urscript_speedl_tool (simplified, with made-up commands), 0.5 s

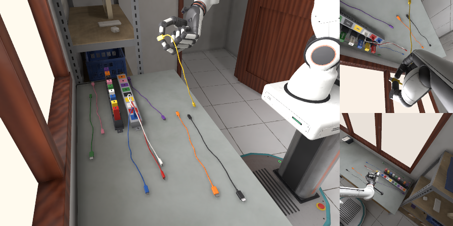R -35 296 854, -84 -4 -53, 25 85 -46, 1, tips 25 50 155, 26 80 158, 9 64 89, -15 61 79, -31 60 72. Base. Camera 651, 0 61 80, 100 0 0

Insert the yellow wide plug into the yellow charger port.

speedl(in_tool([-0.168, -0.026, 0.071, 0.06, 0.27, 0.19]), a=5)
rq_move(255)
set_thumb([0.000, 0.000, 0.000])
set_index([0.000, 0.000, 0.000])
set_middle([0.000, 0.000, 0.000])
set_ring([0.000, 0.000, 0.000])
set_little([0.000, 0.000, 0.000])
set_base([0.000, 0.000, 0.000])
